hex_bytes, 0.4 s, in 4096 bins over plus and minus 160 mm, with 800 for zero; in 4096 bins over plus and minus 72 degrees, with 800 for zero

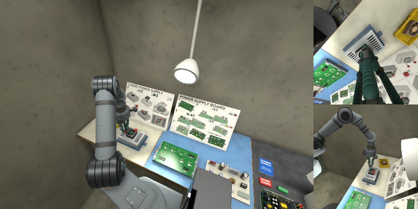R -215 760 614, 0 100 0, -92 0 39, 20. Base. Camera 882, 0 65 76, 100 0 0

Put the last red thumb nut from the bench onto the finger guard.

7FB801864800800800EB6800800800
